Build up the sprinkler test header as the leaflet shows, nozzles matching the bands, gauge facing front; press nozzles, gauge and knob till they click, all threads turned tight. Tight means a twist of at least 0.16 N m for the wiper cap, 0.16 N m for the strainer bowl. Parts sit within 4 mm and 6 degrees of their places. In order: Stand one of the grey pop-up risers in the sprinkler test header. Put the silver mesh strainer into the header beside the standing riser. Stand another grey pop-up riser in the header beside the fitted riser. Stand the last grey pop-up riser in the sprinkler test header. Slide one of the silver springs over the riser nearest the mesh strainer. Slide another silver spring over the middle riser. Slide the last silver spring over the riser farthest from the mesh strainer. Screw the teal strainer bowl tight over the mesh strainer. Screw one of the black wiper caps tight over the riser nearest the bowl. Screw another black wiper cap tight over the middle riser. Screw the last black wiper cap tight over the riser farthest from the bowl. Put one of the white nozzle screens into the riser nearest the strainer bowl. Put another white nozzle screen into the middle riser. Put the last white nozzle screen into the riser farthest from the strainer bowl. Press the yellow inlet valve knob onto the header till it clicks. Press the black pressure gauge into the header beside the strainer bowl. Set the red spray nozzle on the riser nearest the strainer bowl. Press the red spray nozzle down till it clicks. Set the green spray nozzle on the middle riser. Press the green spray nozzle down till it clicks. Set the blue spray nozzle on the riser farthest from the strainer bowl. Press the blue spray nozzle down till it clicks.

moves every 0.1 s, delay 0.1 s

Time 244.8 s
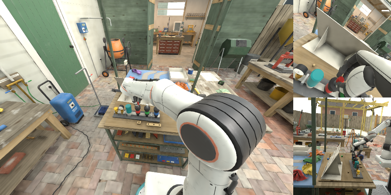C539 R482633393501600504522496597011t521552676i533584678m508584677r486561579l469560572e531536273 E506540

R501499499t501506498i499496499m500497499
R501498499t500499500i500501500m500501500
R501499499t500499500
Rt500499500i500502500m500502500
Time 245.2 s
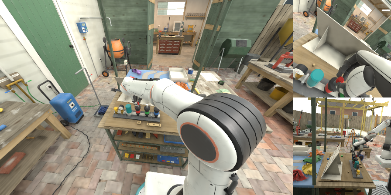C539 R482633392501600503522496597015t521549676i534585678m508586677r486561579l469560572e531536273 E506540

Rt500498500i499502500m500502500
Rt500493500i499506500m500507500r500499502l500499502
R501497499t500489500i500510499m500512500r500496505l501497504
R501490499t500491500i500507499m501509500r501495506l501497508
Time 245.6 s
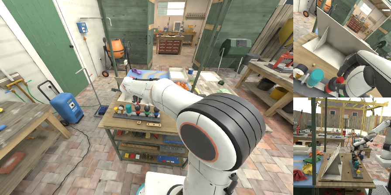C539 R482633392501600503522497597024t521545676i533590678m508591677r486560581l468559573e531536273 E506540

R501484500i500503500m501502501r500498508l501499505
R502483502r500500506l501500503
R504486506r500500504l500500502
R507492513498500500500r500500503l500500502
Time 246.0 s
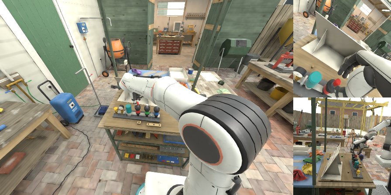C539 R482627393501600503522496597036t521538676i533595678m509596678r486557590l469557580e532535272 E506540

R508498519497500501500r500500503l500500502
R508500518r500500503l501500502
R506500511l501500502
R503499504500500500500
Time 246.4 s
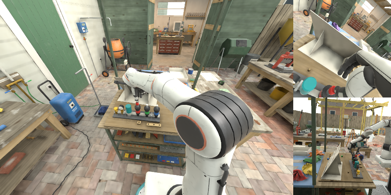C539 R485626400500600500522500597036t521538676i533595678m509595678r486557593l469556583e531537277 E506540

Rl500499501
Rl500499501
hold
R501499499
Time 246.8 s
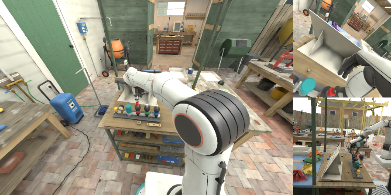C539 R485626401500600500522500597036t521538676i533595678m509595678r486557594l469556584e531537278 E506540

R501501500
R500503500
R500504500
R501504499
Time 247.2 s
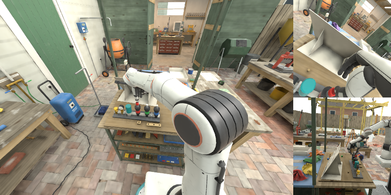C539 R485627401500600500522500597036t521538676i533595678m509595678r486557594l469556584e530537279 E506540

R502505499
R502507499t501500501
R502509499
R502511498
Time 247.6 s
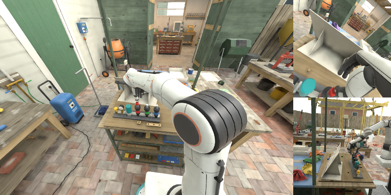C539 R485628402500600500522500597035t521539676i533595678m509595678r486557594l469556584e530538279 E506540

R502512498
R502514498t500496501
R502516498t500495501
R502515498t500494501
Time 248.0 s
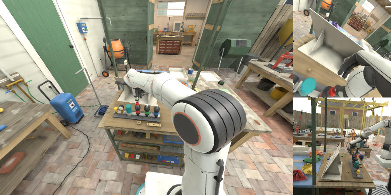C539 R485629401499600500522501598033t522541676i533595678m509595678r486557594l469556584e530538280 E506540

R502517498
R502519498t499494502
Rt500494502
Rt500493502
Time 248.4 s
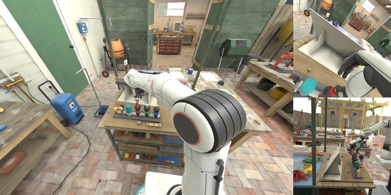C539 R485629402499600499522501598034t521540676i533595678m509595678r486557594l469556584e530538280 E506540

R502519498501501498500
Rt500492502
hold
R502517498t500491503
R501508498
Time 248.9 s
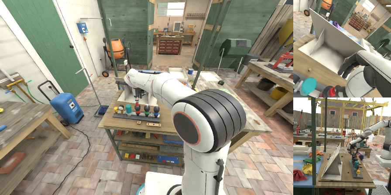C539 R485629401498600499522501597034t521540676i533595678m509595678r486557594l469556584e530538280 E506540

R501499499t500490503
R502493499501500498500
R506488499501501499500t500493501
R516487502501502499500t500503499
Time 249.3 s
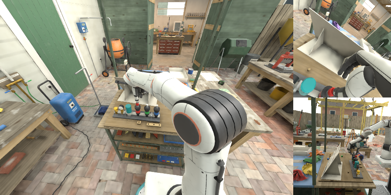C539 R486627401500600498523501597043t521531679i533595678m509595678r486557594l469556584e530538279 E506540

R528492504501503499500t500506498
R539501506501505500500t500506498
R546508507501506500500
R550513509500507500500
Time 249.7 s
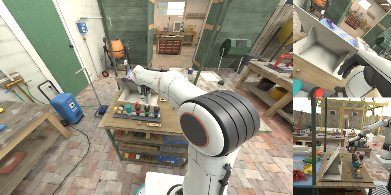C539 R499626404501600500528500596037t521537677i533595678m509595678r486557594l469556584e533537278 E506540

R549515508500508500500t500501500
R550517508501510499500
R549519508502510499500
R548519508501510499500
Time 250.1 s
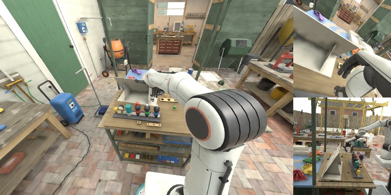C539 R520633407500600500540500591036t521538677i533595678m509595678r486557594l469556584e537537279 E506540

R548520507501510499500
R547520508501510498500
R547521508501510498500
R547522508501509499500
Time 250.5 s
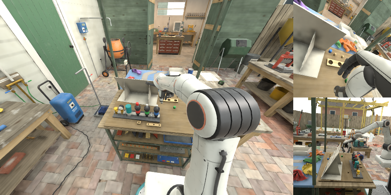C539 R540642411501600500553499585036t522538677i533595678m509595678r486557594l469556584e539538284 E506540

R546522507501508499500
R544522507502508499500
R540521507502507499500
R534520506501505498500
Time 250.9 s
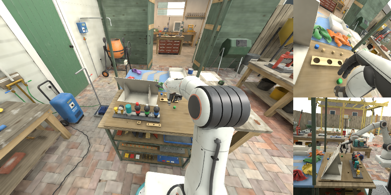C539 R560652415501600501563499577036t522538677i533595678m509595678r486557594l469556584e543541291 E506540

R526516504501503499500
R516512502501502499500
R509508501
R502503500
